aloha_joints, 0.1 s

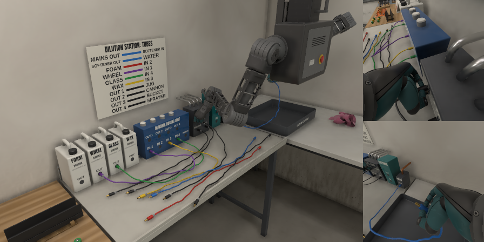R joints 38 111 -74 126 117 -25 -2, 320 -394 274, -23 41 -88, 97 10 -20, 1, tips 21 36 106, 19 59 107, 6 46 63, -10 44 56. L joints 11 18 -33 98 -5 -92 133, 503 184 106, 38 -31 -88, 1 -94 33, 0, tips 15 -36 105, 18 -58 108, 7 -45 63, -10 -44 56. Torso joints 546. Base. Camera -599 1339 789, 68 -62 -39, -68 -73 -3
[0.187, 0.313, -0.581, 1.708, -0.084, -1.614, 2.328, 0.00, 0.015, -0.036, 0.105, 0.018, -0.058, 0.108, 0.007, -0.045, 0.063, -0.010, -0.044, 0.056, 0.664, 1.942, -1.286, 2.198, 2.044, -0.438, -0.042, 0.01, 0.021, 0.036, 0.106, 0.019, 0.059, 0.107, 0.006, 0.046, 0.063, -0.010, 0.044, 0.056, 0.546, 0.000, 0.000, 0.000]

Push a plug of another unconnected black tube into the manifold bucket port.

[0.216, 0.304, -0.576, 1.686, -0.081, -1.604, 2.316, 0.00, 0.020, -0.055, 0.094, 0.023, -0.038, 0.095, 0.007, -0.045, 0.063, -0.010, -0.044, 0.056, 0.663, 1.934, -1.277, 2.192, 2.038, -0.442, -0.033, 0.00, 0.021, 0.045, 0.101, 0.020, 0.049, 0.102, 0.006, 0.046, 0.063, -0.011, 0.043, 0.055, 0.546, 0.000, 0.000, 0.000]
